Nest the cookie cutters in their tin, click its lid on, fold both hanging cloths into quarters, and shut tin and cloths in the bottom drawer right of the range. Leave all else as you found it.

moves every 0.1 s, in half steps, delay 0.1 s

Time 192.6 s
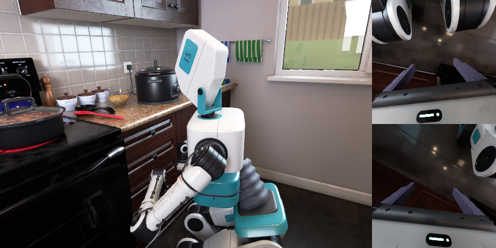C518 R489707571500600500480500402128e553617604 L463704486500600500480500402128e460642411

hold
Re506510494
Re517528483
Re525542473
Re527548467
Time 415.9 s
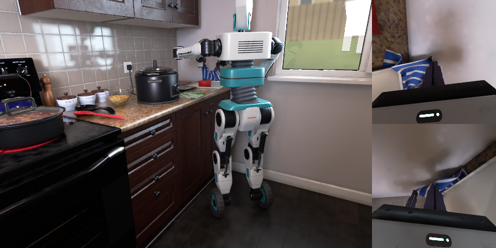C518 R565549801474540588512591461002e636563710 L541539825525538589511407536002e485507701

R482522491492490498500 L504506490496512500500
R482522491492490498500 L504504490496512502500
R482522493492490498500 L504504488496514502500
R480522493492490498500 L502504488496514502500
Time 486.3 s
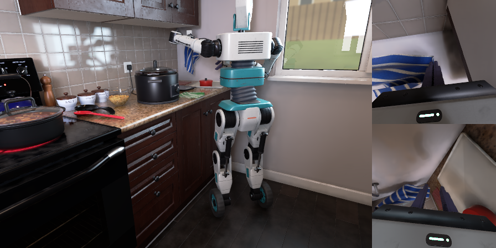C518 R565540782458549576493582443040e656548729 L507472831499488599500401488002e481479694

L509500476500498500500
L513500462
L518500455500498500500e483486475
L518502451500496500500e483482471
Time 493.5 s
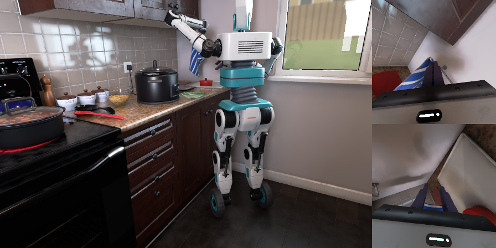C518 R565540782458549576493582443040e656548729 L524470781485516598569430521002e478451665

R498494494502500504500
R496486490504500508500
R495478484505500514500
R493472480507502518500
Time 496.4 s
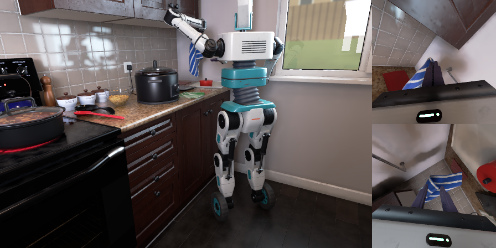C518 R551519753437511577458579455040e651559715 L513470764476516596566430528002e478451649

R500498496500500502500 L500498496 B445497567
L500500498500498500500 B443496570
B443496570
B446496566
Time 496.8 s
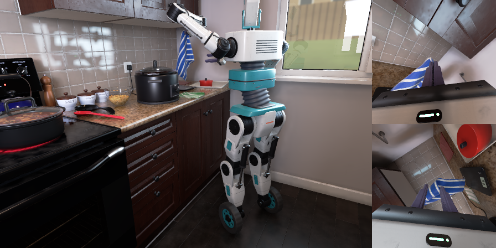C518 R536518712421510560469578446040e641559698 L497470714454515587558430542002e491451590

B452497559
B459498550
B469499539
B480500525
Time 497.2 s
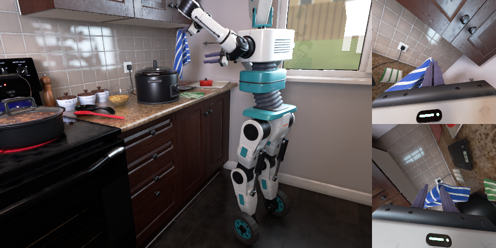C518 R532518684412510547478578442040e638559687 L493469679441515579550430551002e507451556

R500502506 L498502508 B492500511
R500502506 L498502510
hold
hold
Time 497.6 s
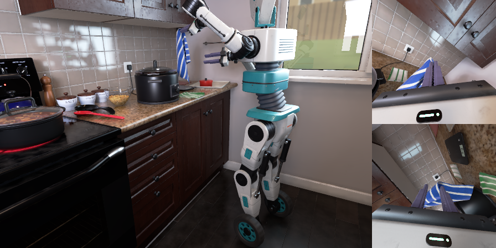C518 R531518682411511545479578441040e637559686 L492470677439516578549430552002e509451553

L502498496
hold
hold
hold
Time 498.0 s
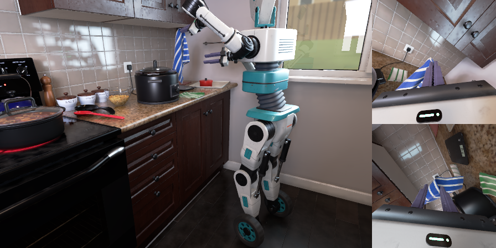C518 R532518681411511545479578441040e637559686 L493469676439516578549430552002e509451553

hold
hold
hold
hold
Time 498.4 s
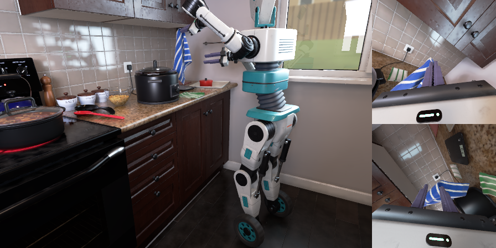C518 R532518681411511545479578441040e637559686 L493469676439516578549430552002e509451553

hold
hold
hold
hold
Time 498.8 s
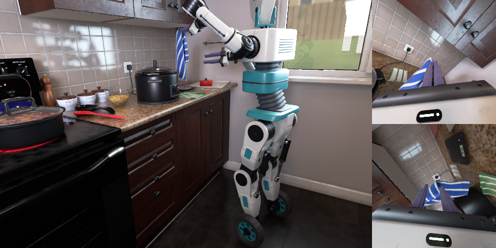C518 R532518681411511545479578441040e637559686 L493469676439516578549430552002e509451553

hold
hold
hold
hold
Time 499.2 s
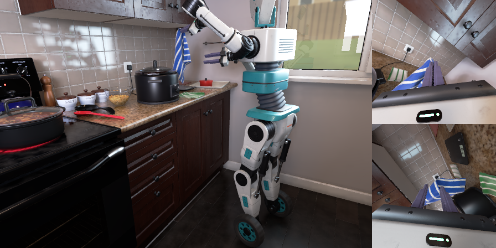C518 R532518681411511545479578441040e637559686 L493469676439516578549430552002e509451553

hold
hold
hold
hold
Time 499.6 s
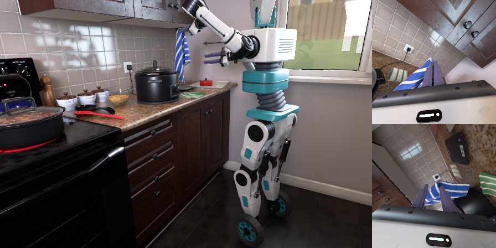C518 R532518681411511545479578441040e637559686 L493469676439516578549430552002e509451553

hold
hold
hold
hold
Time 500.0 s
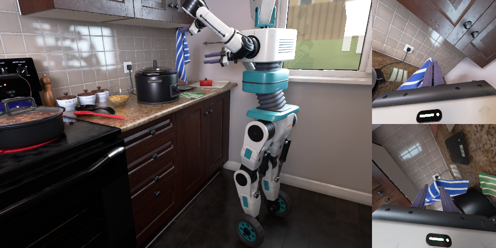C518 R532518681411511545479578441040e637559686 L493469676439516578549430552002e509451553

hold
hold
hold
hold
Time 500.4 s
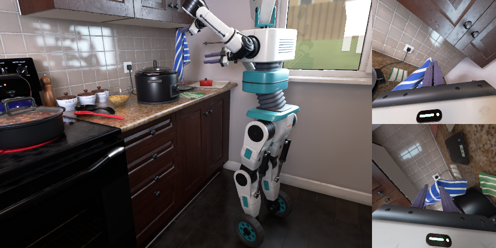C518 R532518681411511545479578441040e637559686 L493469676439516578549430552002e509451553

hold
hold
hold
hold
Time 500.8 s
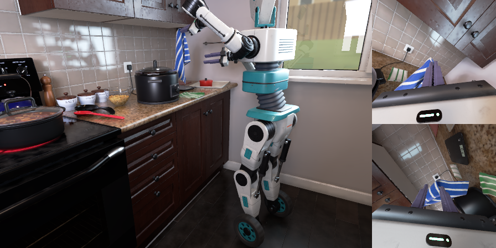C518 R532518681411511545479578441040e637559686 L493469676439516578549430552002e509451553

hold
hold
hold
hold
